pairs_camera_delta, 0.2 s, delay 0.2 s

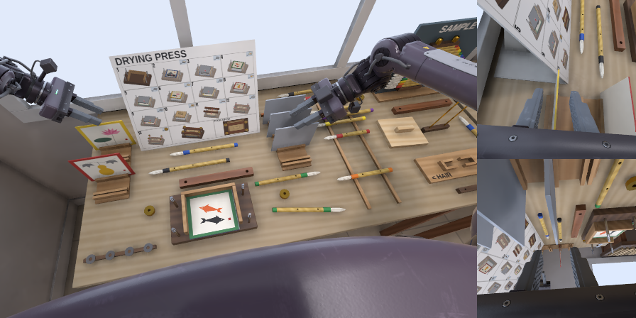R 167 -115 668, -78 44 45, 19 85 -48, 35. L -414 -127 678, 63 31 71, 20 82 -53, 35. Base. Head -12 59. Camera 1457, 0 -51 -86

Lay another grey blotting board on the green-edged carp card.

R: position x=+4 y=-2 z=+2 rotation rx=-0.7 ry=+0.4 rz=-0.3 | L: position x=+0 y=+1 z=-1 rotation rx=+0.1 ry=+0.1 rz=+0.0 | base forward=+0 left=+0 turn_left=+0.0 | head pan=+0.2 tilt=-0.2
